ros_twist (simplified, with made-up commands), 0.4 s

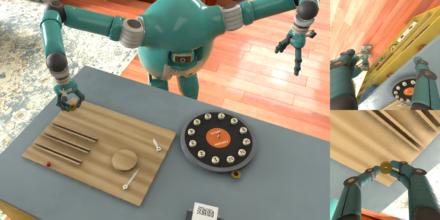R 303 -535 69, 0 0 -100, -1 -100 0, 20, tips 0 -19 145, 12 19 146, -12 18 146. L 370 382 186, 0 0 -100, 100 -2 0, 126, tips 0 75 145, 12 -74 147, -12 -74 146. Base. Camera 1195 -354 986, -64 16 -75, 24 97 0

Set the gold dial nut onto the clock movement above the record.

right_twist: {linear: {x: -0.001, y: 0.000, z: 0.067}, angular: {x: 0.00, y: 0.00, z: 0.00}}
right_gripper: {position: 0.005}
right_thumb: {thumb_x: 0.000, thumb_y: 0.010, thumb_z: -0.004}
right_index: {index_x: 0.000, index_y: -0.009, index_z: -0.002}
right_middle: {middle_x: 0.000, middle_y: -0.004, middle_z: -0.002}
left_twist: {linear: {x: 0.000, y: 0.000, z: 0.000}, angular: {x: 0.00, y: 0.00, z: 0.00}}
left_gripper: {position: 0.126}
left_thumb: {thumb_x: 0.000, thumb_y: 0.000, thumb_z: 0.000}
left_index: {index_x: 0.000, index_y: 0.000, index_z: 0.000}
left_middle: {middle_x: 0.000, middle_y: 0.000, middle_z: 0.000}
cmd_vel: {linear: {x: 0.000, y: 0.000}, angular: {z: 0.000}}
